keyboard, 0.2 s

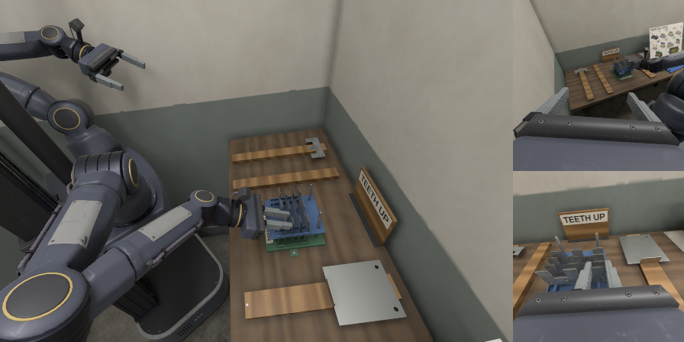R 32 537 351, 90 42 8, 9 0 -100, 24. L -412 267 722, 88 43 -20, -28 14 -95, 110. Base. Camera 1508, -6 70 71, 100 8 0

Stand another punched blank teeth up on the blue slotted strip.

R> f3 x24
